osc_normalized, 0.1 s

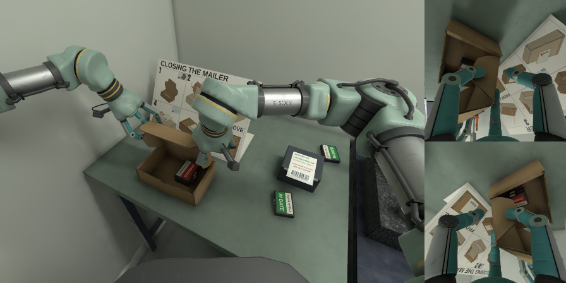R 499 -3 165, 40 7 -91, -1 100 7, 46, tips 0 -31 147, 26 14 146, -28 16 147. L 602 190 164, 17 -37 -91, 83 55 -7, 45, tips 0 31 146, 26 -14 146, -27 -16 147. Base. Camera 110 -1 572, 72 -2 -69, -2 -100 0

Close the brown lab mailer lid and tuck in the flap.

[-0.037, 0.020, -0.045, -0.014, -0.032, -0.010, 0.34, 0.000, 0.000, 0.000, 0.000, 0.000, 0.000, 0.000, 0.000, 0.000, -0.036, 0.018, -0.046, -0.016, -0.026, 0.007, 0.35, 0.000, 0.000, 0.000, 0.000, 0.000, 0.000, 0.000, 0.000, 0.000, 0.000, 0.000, 0.000]
